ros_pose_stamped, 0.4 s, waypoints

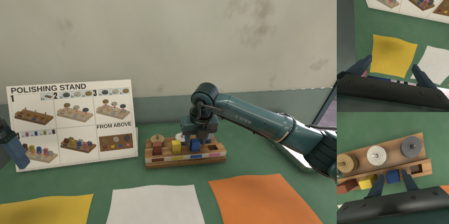R 529 -148 80, 21 -1 -98, 1 -100 1, 49. L 368 333 209, -1 0 -100, 1 -100 0, 110. Base. Head -6 31. Camera 119 -9 467, 85 -9 -52, -10 -99 0
right_pose: {position: {x: 0.5292, y: -0.1484, z: 0.0800}, orientation: {x: 0.995, y: 0.006, z: 0.104, w: 0.006}}
right_gripper: {position: 0.0486}
left_pose: {position: {x: 0.3682, y: 0.3327, z: 0.2093}, orientation: {x: 1.000, y: 0.003, z: -0.003, w: 0.000}}
left_gripper: {position: 0.1100}
base: {forward: 0.0000, left: 0.0000, turn_left: 0.000}
head: {pan: -0.101, tilt: 0.549}

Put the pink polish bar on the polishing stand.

right_pose: {position: {x: 0.5290, y: -0.1483, z: 0.1222}, orientation: {x: 0.995, y: 0.006, z: 0.104, w: 0.007}}
left_pose: {position: {x: 0.3681, y: 0.3325, z: 0.2093}, orientation: {x: 1.000, y: 0.003, z: -0.003, w: 0.000}}
base: {forward: 0.0002, left: 0.0000, turn_left: 0.000}
head: {pan: -0.100, tilt: 0.551}
